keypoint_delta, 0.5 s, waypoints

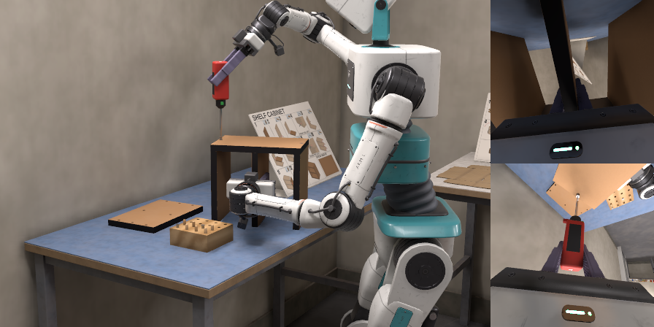R -88 197 2080, -68 71 -17, 23 -1 -97, 42. L 48 481 2074, 23 -2 97, -97 0 23, 18. Base. Camera 605, 0 21 98, 100 0 0

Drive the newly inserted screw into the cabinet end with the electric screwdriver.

R499510500504501494497501512 L500498500516506497481505505 B500500500
